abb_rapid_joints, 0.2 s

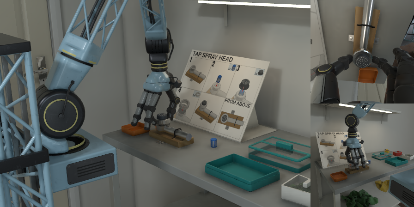R joints 12 28 44 123 -30 41 -136, 540 220 75, 0 0 -100, -99 -14 0, 52, tips 0 -39 176, 30 95 176, 0 36 178, -30 106 172. Torso joints 468. Camera -428 -1311 628, 51 82 -27, 84 -54 -5
MoveAbsJ [12.4,27.6,44.3,122.6,-29.6,40.8,-136.1], vmax, fine, tool0;
g_MoveTo 51.9;
Set_thumb [0.0,-38.7,175.5];
Set_index [30.3,94.7,176.1];
Set_middle [0.0,36.4,177.5];
Set_ring [-30.3,105.6,171.9];
Set_torso [467.9];

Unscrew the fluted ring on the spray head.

MoveAbsJ [16.6,29.5,49.6,122.8,-33.9,42.3,-153.4], vmax, fine, tool0;
g_MoveTo 37.4;
Set_thumb [0.0,-29.8,173.5];
Set_index [30.3,94.3,176.3];
Set_middle [0.0,22.4,174.5];
Set_ring [-30.3,106.6,170.9];
